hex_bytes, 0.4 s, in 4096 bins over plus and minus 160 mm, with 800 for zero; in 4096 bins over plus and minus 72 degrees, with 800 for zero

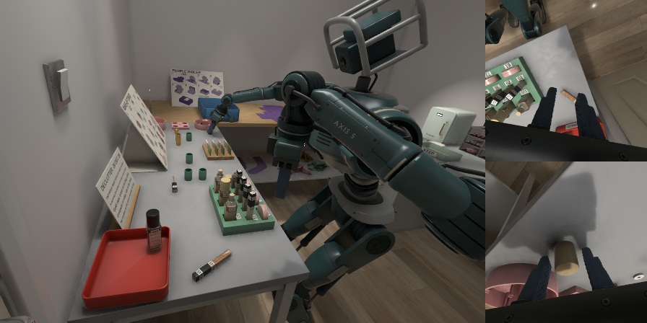R -138 480 1385, -41 91 9, -22 0 -98, 46. L 115 271 451, 0 100 0, -31 0 -95, 28. Base. Camera 1305, 5 43 90, 99 -11 0

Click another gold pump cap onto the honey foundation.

800800800800800800CDB800800800800800800BE1800800800
